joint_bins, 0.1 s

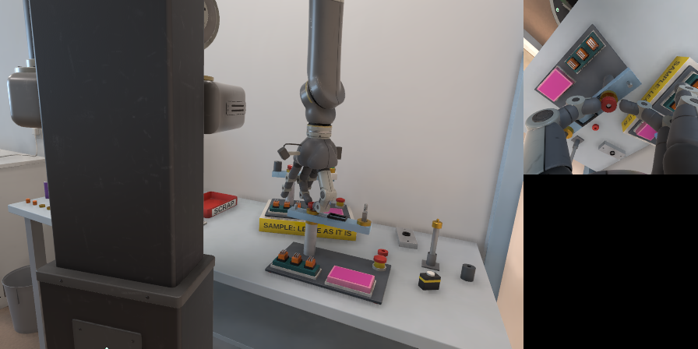R joints 50 38 3 138 -11 5 -70, 297 -240 137, 2 1 -100, 85 53 2, 28, tips 0 -28 157, 30 111 168, 0 24 159, -30 114 165. Torso joints 914. Base. Camera -499 -290 385, 95 22 -21, 23 -97 4

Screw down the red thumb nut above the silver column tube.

128 128 129 127 124 129 88 35 128 125 128 128 128 128 128 126 128 128 128 128 128 128 128 128
